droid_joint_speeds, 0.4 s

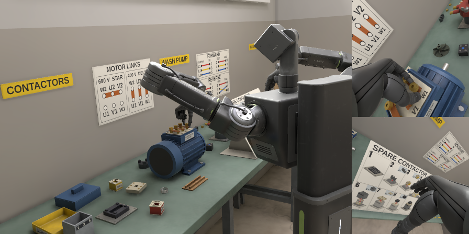R joints 170 74 -134 134 -84 81 -124, 382 -265 302, 0 0 -100, 100 0 0, 81, tips 13 -10 103, 18 89 104, 3 90 105, -11 90 102, -24 88 86. L joints 132 41 -124 119 77 -63 84, 510 143 201, -1 -1 -100, -100 -7 1, 12, tips 13 -22 104, 13 -58 105, 5 -36 61, -8 -33 55, -18 -33 49. Torso joints 641. Base. Camera -795 920 599, 85 -47 -23, -50 -86 -7

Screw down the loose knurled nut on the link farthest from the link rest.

[0.00, -0.01, 0.01, -0.01, 0.01, 0.00, 0.00, 0.00, 0.000, 0.000, 0.000, 0.000, 0.000, 0.000, 0.000, 0.000, 0.000, 0.000, 0.000, 0.000, 0.000, 0.000, 0.000, 0.28, -0.94, -0.52, -0.58, 1.07, -0.40, 1.38, 0.84, 0.000, 0.000, 0.000, 0.000, 0.000, 0.000, 0.000, -0.002, 0.003, 0.000, 0.000, 0.000, 0.000, 0.000, 0.000, -0.003, 0.000, 0.000, 0.000]
